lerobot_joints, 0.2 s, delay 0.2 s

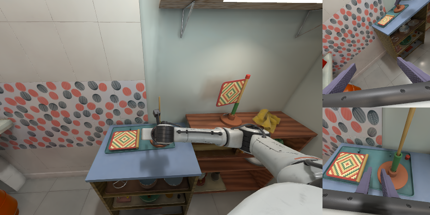R joints 46 48 -62 116 17 -80 -94, 568 -248 763, 72 -14 -68, -35 -92 -18, 28. L joints -42 54 68 103 115 -83 101, 357 485 901, 62 -54 -57, -77 -54 -33, 128. Torso joints 241. Head -32 33. Camera 145 -48 1230, 71 -45 -54, -54 -84 0
{"right_j1.pos": 46.0, "right_j2.pos": 48.3, "right_j3.pos": -62.0, "right_j4.pos": 116.3, "right_j5.pos": 17.4, "right_j6.pos": -79.7, "right_j7.pos": -93.7, "right_grip.pos": 22, "left_j1.pos": -41.9, "left_j2.pos": 54.4, "left_j3.pos": 67.6, "left_j4.pos": 103.1, "left_j5.pos": 114.9, "left_j6.pos": -83.1, "left_j7.pos": 100.6, "left_grip.pos": 100, "t1.pos": 240.7, "pan.pos": -32.4, "tilt.pos": 32.7}

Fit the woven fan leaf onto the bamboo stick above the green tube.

{"right_j1.pos": 54.1, "right_j2.pos": 36.8, "right_j3.pos": -56.8, "right_j4.pos": 94.8, "right_j5.pos": 42.6, "right_j6.pos": -78.2, "right_j7.pos": -104.2, "right_grip.pos": 21, "left_j1.pos": -41.9, "left_j2.pos": 54.4, "left_j3.pos": 67.6, "left_j4.pos": 103.1, "left_j5.pos": 114.9, "left_j6.pos": -83.1, "left_j7.pos": 100.6, "left_grip.pos": 100, "t1.pos": 240.7, "pan.pos": -32.4, "tilt.pos": 32.7}
